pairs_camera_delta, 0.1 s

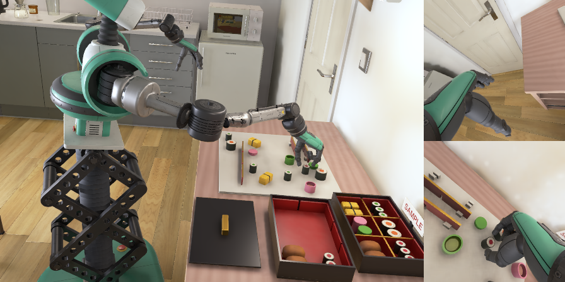R 330 76 1385, -7 90 43, 100 3 9, 21, tips 15 22 124, 15 71 125, 6 44 74, -10 40 66, -22 39 59. L -103 -331 1795, -7 90 43, -87 16 -46, 96, tips 15 12 123, 21 -106 124, 4 -106 125, -13 -107 122, -28 -104 102. Base. Camera 689, 7 -90 -43

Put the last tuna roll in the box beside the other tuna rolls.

R: position x=-1 y=+12 z=+5 rotation rx=+0.0 ry=+0.1 rz=-0.1 grip=+1 thumb thumb_x=+0 thumb_y=-1 thumb_z=+0 index index_x=+0 index_y=+0 index_z=+0 middle middle_x=+0 middle_y=+0 middle_z=+0 ring ring_x=+0 ring_y=+0 ring_z=+0 little little_x=+0 little_y=+0 little_z=+0 | L: position x=+0 y=+0 z=+0 | base forward=+0 left=+0 turn_left=+0.0
